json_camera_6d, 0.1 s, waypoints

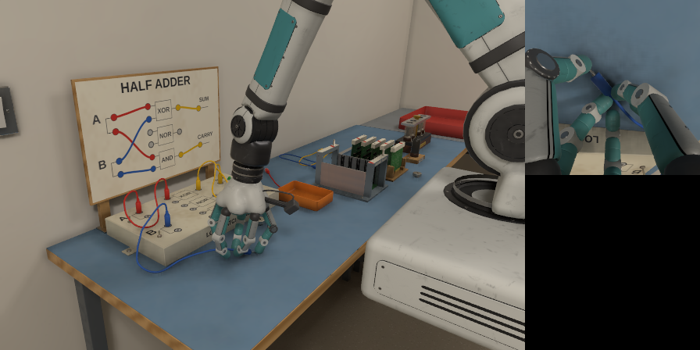R -53 146 802, -15 94 31, -95 -6 -30, 54, tips 0 -48 147, 9 -1 147, 17 23 147, -16 23 147, -8 -1 147. Base. Camera 440, 1 -94 -35
{"arm": {"position": [-0.053, 0.146, 0.802], "rotation": [0.265, 0.337, -0.903, -0.952, -0.056, -0.301], "gripper": 0.054, "thumb": [0.000, -0.048, 0.147], "index": [0.009, -0.001, 0.147], "middle": [0.017, 0.023, 0.147], "ring": [-0.016, 0.023, 0.147], "little": [-0.008, -0.001, 0.147]}, "base": [0.000, 0.000, 0.000]}

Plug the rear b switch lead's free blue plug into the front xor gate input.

{"arm": {"position": [-0.053, 0.147, 0.802], "rotation": [0.257, 0.338, -0.905, -0.954, -0.058, -0.293], "gripper": 0.053, "thumb": [0.000, -0.046, 0.146], "index": [-0.003, -0.001, 0.139], "middle": [0.017, 0.023, 0.147], "ring": [-0.016, 0.023, 0.147], "little": [0.003, -0.001, 0.140]}, "base": [0.001, 0.001, -0.001]}
